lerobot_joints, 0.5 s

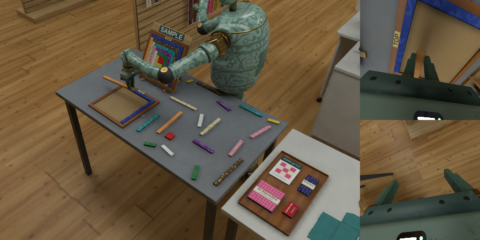R joints 60 -5 56 100 96 129 92, 492 -516 154, 33 -19 -93, -43 -90 3, 110. L joints 66 57 -60 82 109 -111 48, 517 415 97, 0 1 -100, 15 99 1, 20. Torso joints 334. Base. Camera -450 1771 1313, 32 -67 -67, -90 -43 0
{"right_j1.pos": 60.3, "right_j2.pos": -5.3, "right_j3.pos": 56.0, "right_j4.pos": 99.7, "right_j5.pos": 95.9, "right_j6.pos": 128.8, "right_j7.pos": 91.5, "right_grip.pos": 100, "left_j1.pos": 66.5, "left_j2.pos": 56.7, "left_j3.pos": -60.2, "left_j4.pos": 81.8, "left_j5.pos": 109.3, "left_j6.pos": -111.2, "left_j7.pos": 48.1, "left_grip.pos": 19, "t1.pos": 334.2, "forward.pos": 0.0, "left.pos": 0.0, "turn_left.pos": 0.0}

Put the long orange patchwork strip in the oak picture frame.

{"right_j1.pos": 60.3, "right_j2.pos": -5.3, "right_j3.pos": 56.0, "right_j4.pos": 99.7, "right_j5.pos": 95.9, "right_j6.pos": 128.8, "right_j7.pos": 91.5, "right_grip.pos": 100, "left_j1.pos": 72.7, "left_j2.pos": 44.0, "left_j3.pos": -64.7, "left_j4.pos": 64.9, "left_j5.pos": 105.4, "left_j6.pos": -108.6, "left_j7.pos": 87.5, "left_grip.pos": 10, "t1.pos": 334.2, "forward.pos": 0.0, "left.pos": 0.2, "turn_left.pos": 0.0}
